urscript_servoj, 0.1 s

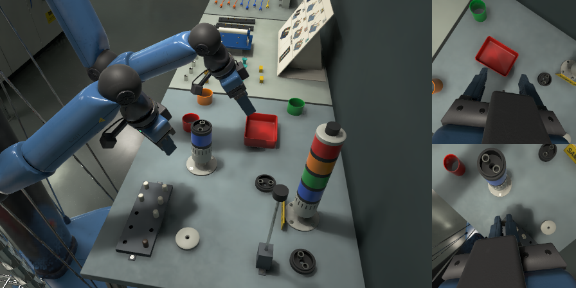R joints -26 -5 130 9 -105 -20, 391 -27 974, 24 29 -93, 77 -64 0, 11. L joints -11 9 110 -14 -92 25, 573 173 975, 49 15 -86, 30 -95 0, 68. Torso joints 729. Base. Camera 544 -560 1503, -5 72 -69, 100 9 2
servoj([-0.4523, -0.0889, 2.2754, 0.1593, -1.8280, -0.3562]) # right
rq_move(224) # right
servoj([-0.1972, 0.1645, 1.9247, -0.2480, -1.6004, 0.4296]) # left
rq_move(71) # left
set_torso([0.729])
set_base([0.000, 0.000, 0.0000])

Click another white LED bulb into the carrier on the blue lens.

servoj([-0.5090, 0.0592, 2.2011, 0.1602, -1.9017, -0.3402]) # right
rq_move(255) # right
servoj([-0.0938, 0.2112, 1.8186, -0.1844, -1.4976, 0.3190]) # left
